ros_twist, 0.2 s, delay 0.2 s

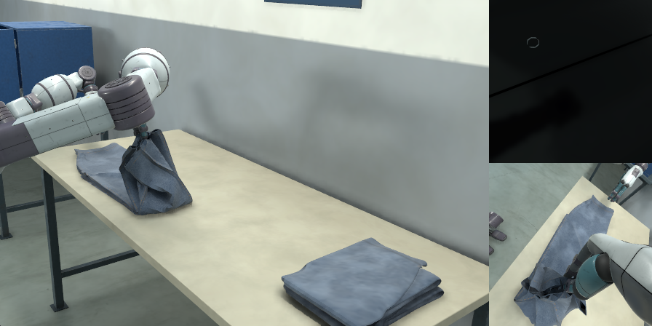R 712 -62 235, 0 -39 -92, 1 92 -39, 0, tips 21 44 153, 29 63 155, 6 62 153. L 783 537 105, -1 -11 -99, 0 99 -11, 50, tips 22 -23 154, 30 -93 155, 6 -93 155. Base. Camera -68 -1657 733, 58 75 -32, 80 -60 3

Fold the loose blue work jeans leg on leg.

right_twist: {linear: {x: 0.002, y: 0.104, z: -0.094}, angular: {x: -0.23, y: -0.01, z: -0.01}}
right_gripper: {position: 0.000}
right_thumb: {thumb_x: 0.000, thumb_y: 0.000, thumb_z: 0.000}
right_index: {index_x: 0.000, index_y: 0.000, index_z: 0.000}
right_middle: {middle_x: 0.000, middle_y: 0.000, middle_z: 0.000}
left_twist: {linear: {x: 0.000, y: 0.000, z: 0.000}, angular: {x: 0.00, y: 0.00, z: 0.00}}
left_gripper: {position: 0.049}
left_thumb: {thumb_x: 0.000, thumb_y: 0.000, thumb_z: 0.000}
left_index: {index_x: 0.000, index_y: 0.000, index_z: 0.000}
left_middle: {middle_x: 0.000, middle_y: 0.000, middle_z: 0.000}
cmd_vel: {linear: {x: 0.000, y: 0.000}, angular: {z: 0.00}}
